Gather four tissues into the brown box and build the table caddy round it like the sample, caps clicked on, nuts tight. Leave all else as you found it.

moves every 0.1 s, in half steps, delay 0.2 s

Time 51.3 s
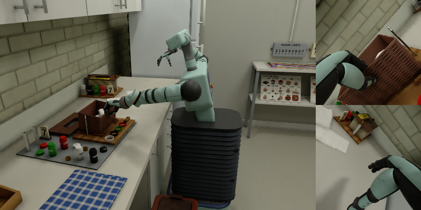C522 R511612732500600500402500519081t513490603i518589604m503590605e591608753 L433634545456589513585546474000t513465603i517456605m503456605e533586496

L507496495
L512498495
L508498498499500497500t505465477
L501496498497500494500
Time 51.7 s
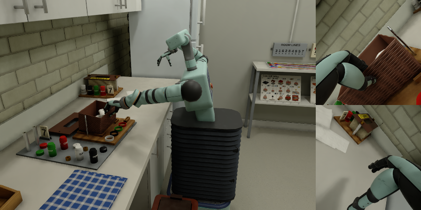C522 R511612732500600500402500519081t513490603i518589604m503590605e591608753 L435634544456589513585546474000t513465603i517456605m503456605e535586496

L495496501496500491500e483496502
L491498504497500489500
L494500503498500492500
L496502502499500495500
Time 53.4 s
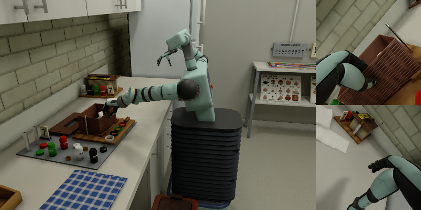C522 R511612732500600500402500519081t513490603i518589604m503590605e591608753 L433635545465593511589537472004t512469603i517452605m502452605e530584497

Lt500502501m500498501
Lt500503500i500497500m500498500
Lt500502500m500498500
hold
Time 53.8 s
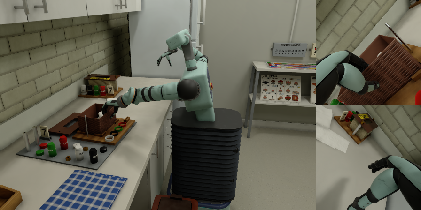C522 R511612732500600500402500519081t513490603i518589604m503590605e591608753 L433635545465593511589537472019t513476604i517445605m503445605e530584497

hold
L501490498
L501472498
L503456499
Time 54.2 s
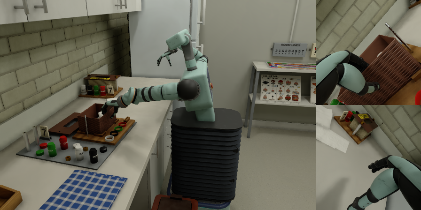C522 R511612732500600500402500519081t513490603i518589604m503590605e591608753 L433635545465593511589537472022t513478605i517443605m503443605e530584497

L503446499
L503450499
L503472499
hold
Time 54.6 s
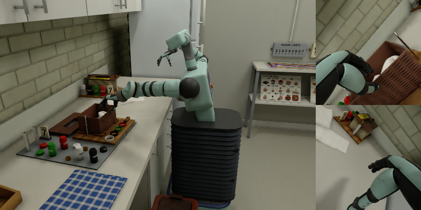C522 R511612732500600500402500519081t513490603i518589604m503590605e591608753 L433625545465593511589537472022t513478605i517443605m503443605e532583497

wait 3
Li500499501
Lt500506501i501493502m500496501
Lt500517501i501483502m501486502
Lt500527500i502474500m502476502
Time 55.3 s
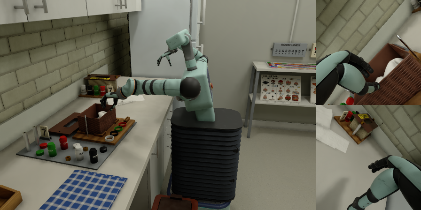C522 R511612732500600500402500519081t513490603i518589604m503590605e591608753 L433624545465593511589537472025t513479605i517441606m503443605e532583497

Lt500526498i502476497m502473499
Lt500518497m501480498
Li501494498
hold
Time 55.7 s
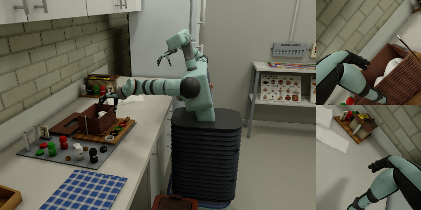C522 R511612732500600500402500519081t513490603i518589604m503590605e591608753 L433624545465593511589537472080t513507604i520415606m505414606e532583497

hold
L486486496507488500500t500492501i500503500m500504500
L468474491516474500500t500489501i500509500m500510500
L452476486518470501500t500486501i500510500m500512500
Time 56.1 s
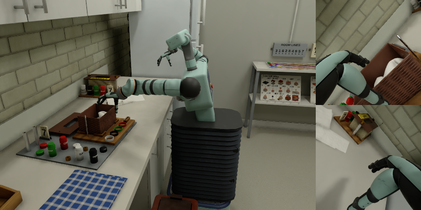C522 R511612732500600500402500519081t513490603i518589604m503590605e591608753 L431623545465593511590537476081t513509604i520414605m505411605e531583497

L441482482518470501500t500488500i500507499m500512500
L435488481518470501500t500488500i500508499m500512500
L435492481518470501500t500487500i500511500m500512500
L435494481518470501500t500487500i500511500m500512500
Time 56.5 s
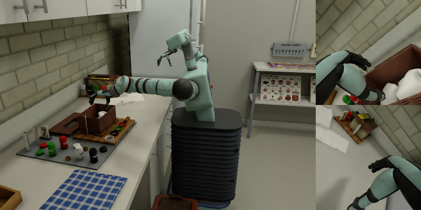C522 R511612732500600500402500519081t513490603i518589604m503590605e591608753 L419619541462591516592538503054t513493605i520426605m505426605e521585498

L435496481518470501500t500490500i500512500m501512500
L433498480518470501500t500497499i500502499m500503499
L433498480518470501500t502482495i499510498m500509497
L434498482517470503500t500498500i500504500m500503500
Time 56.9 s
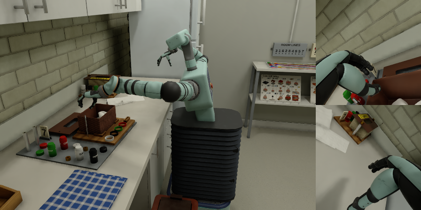C522 R511612732500600500402500519081t513490603i518589604m503590605e591608753 L403619537458588520589536529029t513481604i520439605m505439605e509588500

L434498482517470503500t501488497i500508499m500507499
L435496481518470501500t499507502i501499501m500499502
L435496481518470501500
L434500482518468501500e436516542
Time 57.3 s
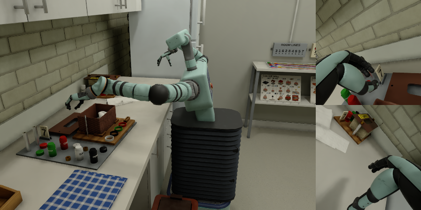C522 R511612732500600500402500519081t513490603i518589604m503590605e591608753 L388619533453585522580530552014t513472603i520445605m505445604e496593505

L434504482516468500500m500499500e439514545
L436508483515470502500t500501500
L438516483517470503500
L441526482518470501500
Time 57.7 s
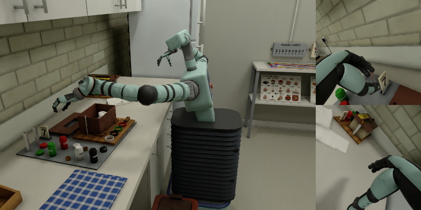C522 R511612732500600500402500519081t513490603i518589604m503590605e591609753 L373620529448582522565522573024t512479604i520442605m505442605e483596514

L445534484518470501500
L452540486518470501500
L460544489518470501500
L472538493518468501500
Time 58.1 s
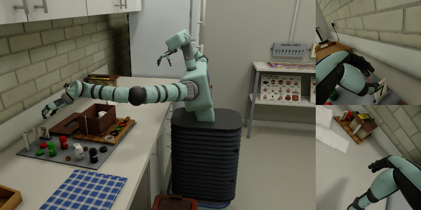C522 R511612732500600500402500519081t513490603i518589604m503590605e591609753 L360628525443579521547510588024t512479604i520442605m505442605e471602527

L482530494515470502500
L495514497509482501500
L503502499
hold
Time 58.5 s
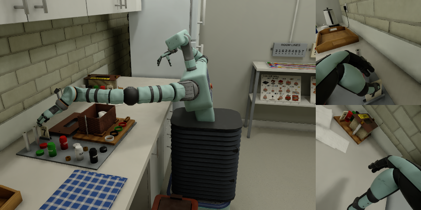C522 R511612732500600500402500519081t513490603i518589604m503590605e591609753 L355635524439577519529500596024t512479604i520442605m505442605e464606540

hold
hold
hold
hold
L506498501
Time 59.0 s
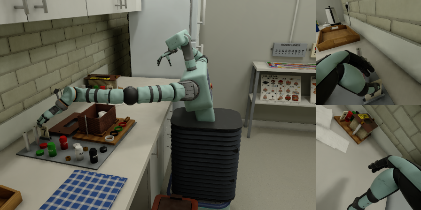C522 R511612732500600500402500519081t513490603i518589604m503590605e591609753 L355635524439577518529500596024t512479604i520442605m505442605e464606540

hold
hold
hold
L504516500
L505536499
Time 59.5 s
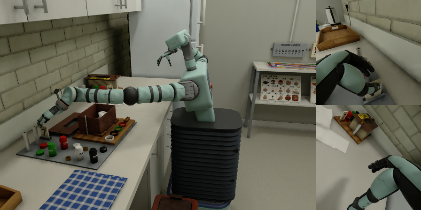C522 R511612732500600500402500519081t513490603i518589604m503590605e591609753 L355635524439577518528500596024t512479604i520442605m505442605e464606539

L505542499
L504538500
L504522500
hold
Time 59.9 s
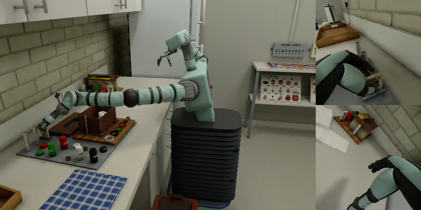C522 R511612732500600500402500519081t513490603i518589604m503590605e591609753 L356643524439577518529500596024t512479604i520442605m505442605e464610538

hold
Lt500497500i500503500m500503500
Lt500495500i500505500m500505500
Li500506500m500505500
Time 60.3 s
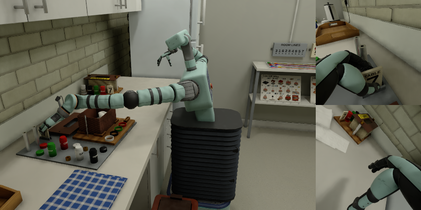C522 R511612732500600500402500519081t513490603i518589604m503590605e591609753 L356645524439577518529500596023t512479604i520443605m505443605e464611538

Lt500496500i500506500m500505500
Lt500496500i500506500m500505500
Lt500496500i500506500m500505500
Lt500496500i500506500m500505500
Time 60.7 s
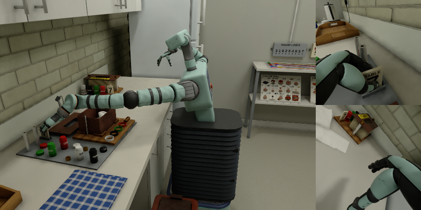C522 R511612732500600500402500519081t513490603i518589604m503590605e591609753 L355645524439577518529500596011t513473604i520450606m505449605e464611538

Lt500496500i500506500m500505500
Lt500496500m500506499
Lt501492498i498505498m500504498
Lt503475488i496513493m499510493
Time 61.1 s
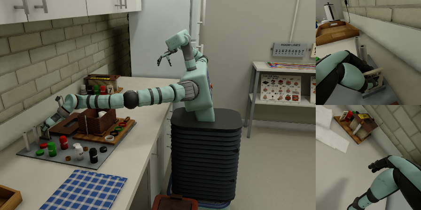C522 R511612732500600500402500519081t513490603i518589604m503590605e591609753 L356645524439577518529500596003t513471605i521455606m505454606e464611538

Lt506462476i494519489m498517488
Lt507460472i494521488m498519487
Lt507460473i493522488m498520487
Lt507461473
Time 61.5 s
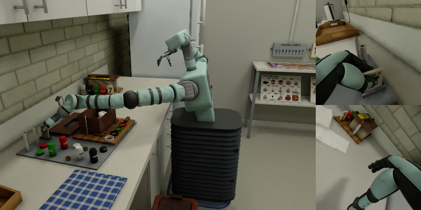C522 R511612732500600500402500519081t513490603i518589604m503590605e591609753 L355645524439577518528500596000t512468604i521456605m505455605e464611538

Li493523487
hold
L504492500
L504472500
L504448500500502500500
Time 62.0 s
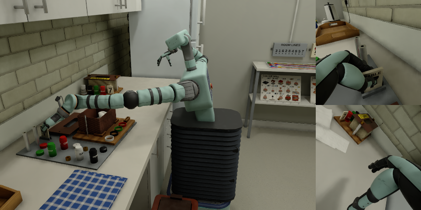C522 R511612732500600500402500519081t513490603i518589604m503590605e591609753 L355645524439577518528500596000t512467604i521456606m505455605e464611538

L504422500497514501500
L507404500497526501500
L515396502498530499500e513452482
L526400506498532499500
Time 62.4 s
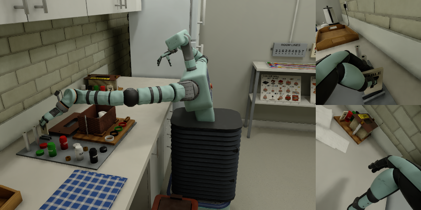C522 R511612732500600500402500519081t513490603i518589604m503590605e591609753 L355632524440577522535501594000t512467604i521456606m505455605e466604536

L548416517498532499500
L572438528498532499500
L589464533497532501500
L598486538498532499500
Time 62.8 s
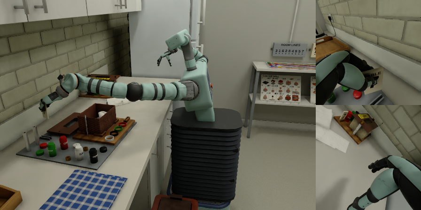C522 R511612732500600500402500519081t513490603i518589604m503590605e591609753 L363613528447578534556502583000t512467604i521456606m505455605e475596523

L600496539499532497500
L599500541499532497500
L599500541498534496500
L599500541498534496500
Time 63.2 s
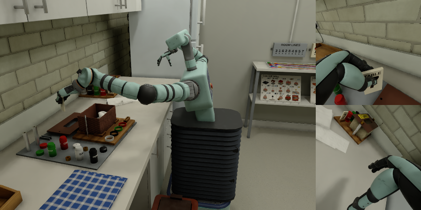C522 R511612732500600500402500519081t513490603i518589604m503590605e591609753 L384610537456579543574504567000t512467604i521456606m505455605e492593507

L599498541499532497500
L599498541499532497500
L597498540498534496500
L597498540498534496500
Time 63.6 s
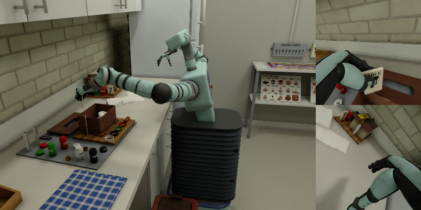C522 R511612732500600500402500519081t513490603i518589604m503590605e591609753 L406610546468580550588505547000t512467604i521456606m505455605e508588500

L597500540499532497500
L599500541499532497500e558488492
L599500541498532496500
L596506542498534496500
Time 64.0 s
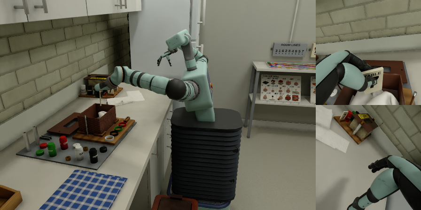C522 R511612732500600500402500519081t513490603i518589604m503590605e591608753 L427610555482582554597505524000t512467604i521456606m505455605e523583498

L587526537498534496500
L576548533499532497500
L553574524499532497500
L530590513498532496500
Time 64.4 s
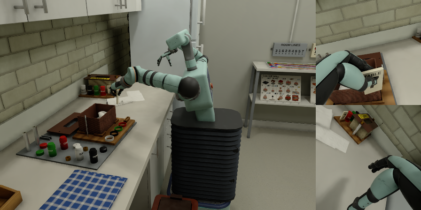C522 R511612732500600500402500519081t513490603i518589604m503590605e591608753 L448615564496584555600504500000t512467604i521456606m505455605e535582497

L511582504498532496500
L502562501497530498500
L500534500498518499500
hold
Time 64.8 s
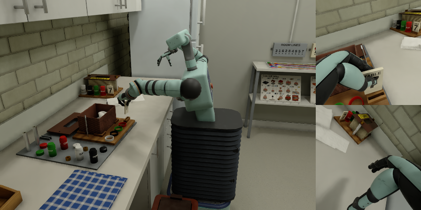C522 R511612732500600500402500519081t513490603i518589604m503590605e591608753 L453633567511584553597502476000t512467604i521456606m505455605e530585496

hold
hold
hold
hold
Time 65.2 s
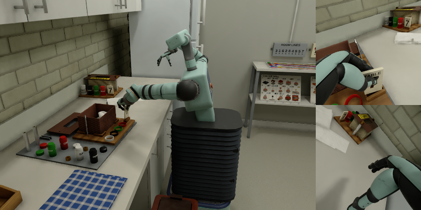C522 R511612732500600500402500519081t513490603i518589604m503590605e591608753 L454635567514584552596502471000t512467604i521456606m505455605e529585496

L499498497
hold
hold
hold
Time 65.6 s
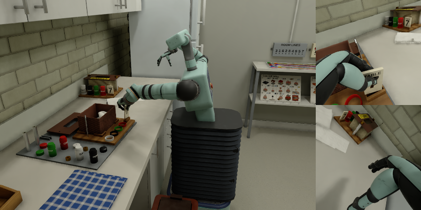C522 R511612732500600500402500519081t513490603i518589604m503590605e591608753 L453636567514584552596502471000t512467604i521456606m505455605e529585496

L501496503500488500500
L501496503500478500500
L502498501500484500500
hold
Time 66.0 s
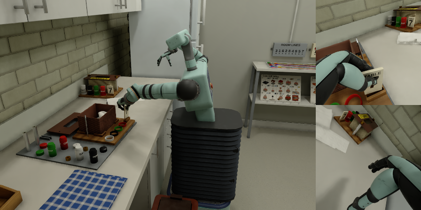C522 R511612732500600500402500519081t513490603i518589604m503590605e591608753 L453636567510584553598502479000t512467604i521456606m505455605e530584497

hold
hold
L503498499
L504500500
L503502499
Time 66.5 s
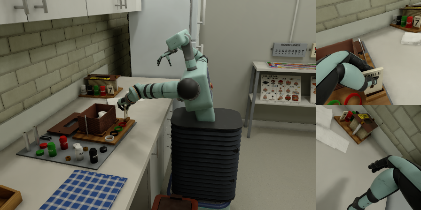C522 R511612732500600500402500519081t513490603i518589604m503590605e591608753 L453636567509584553598502481000t512467604i521456606m505455605e530584497

L503502499
hold
L501500498
L501502498t509462473i492524486
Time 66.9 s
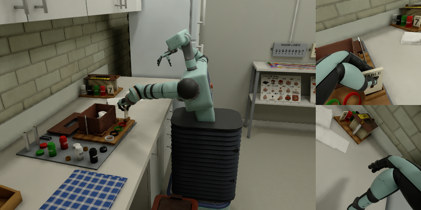C522 R511612732500600500402500519081t513490603i518589604m503590605e591608753 L453637568509584553598502481000t512467604i521456606m505455605e530584497

hold
L502498501
hold
hold
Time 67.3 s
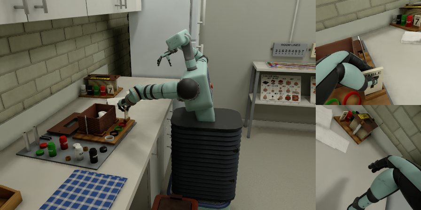C522 R511612732500600500402500519081t513490603i518589604m503590605e591608753 L453637568509584553598502481000t513467604i521456606m505455605e530584497

hold
L503498502501502503500
L503500502504504505500
L503500499508502502500
L502502497510500499500
